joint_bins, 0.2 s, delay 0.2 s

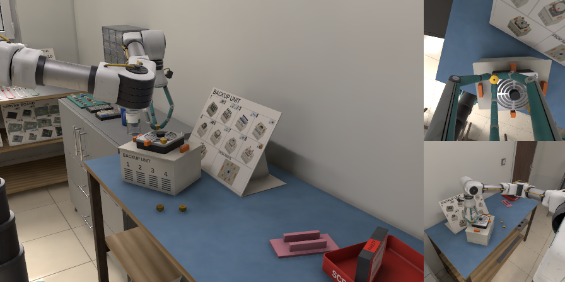R joints 76 30 -73 106 79 -102 167, 566 -70 999, 0 1 -100, -8 -100 -1, 16, tips 0 -15 199, 13 7 199, -12 7 198. Torso joints 416. Base. Camera -37 -1368 1463, 51 79 -35, 84 -54 1

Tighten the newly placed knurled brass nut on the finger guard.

132 129 123 128 131 131 48 28 128 126 128 130 129 128 126 129 128 128 128 128 128
